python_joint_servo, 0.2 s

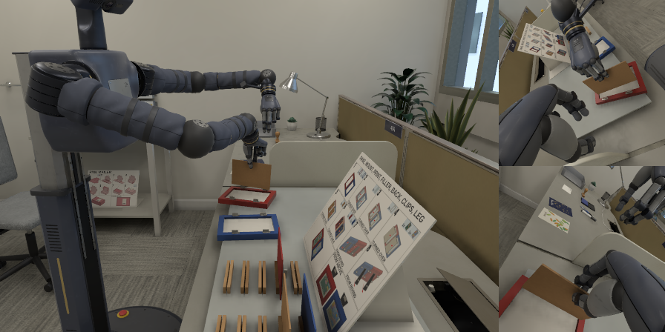R joints 67 -8 -86 69 71 -43 -3, 462 274 161, -1 16 -99, 19 97 16, 0, tips 15 39 124, 24 52 125, 8 52 125, -10 43 56, -22 42 51. L joints 72 71 -68 72 119 -87 -80, 504 446 265, 0 0 -100, -16 99 0, 32, tips 15 -23 124, 24 -70 125, 7 -71 126, -10 -40 66, -21 -39 59. Torso joints 726. Base. Camera 600 -990 541, -11 95 -29, 99 11 -1
right.servo_j([1.174, -0.139, -1.500, 1.211, 1.241, -0.746, -0.057])
right.gripper.move(0.000)
right.move_thumb(0.015, 0.039, 0.124)
right.move_index(0.024, 0.052, 0.125)
right.move_middle(0.008, 0.052, 0.125)
right.move_ring(-0.010, 0.043, 0.056)
right.move_little(-0.022, 0.042, 0.051)
left.servo_j([1.260, 1.238, -1.181, 1.262, 2.083, -1.520, -1.403])
left.gripper.move(0.032)
left.move_thumb(0.015, -0.023, 0.124)
left.move_index(0.024, -0.070, 0.125)
left.move_middle(0.007, -0.071, 0.126)
left.move_ring(-0.010, -0.040, 0.066)
left.move_little(-0.021, -0.039, 0.059)
torso.move(0.726)
base.move(0.000, 0.000, 0.000)

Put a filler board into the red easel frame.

right.servo_j([1.167, -0.148, -1.500, 1.201, 1.235, -0.738, -0.061])
right.move_thumb(0.018, 0.058, 0.116)
right.move_index(0.022, 0.043, 0.121)
right.move_middle(0.006, 0.043, 0.120)
right.move_ring(-0.011, 0.042, 0.056)
right.move_little(-0.021, 0.041, 0.052)
left.servo_j([1.260, 1.237, -1.182, 1.262, 2.084, -1.520, -1.403])
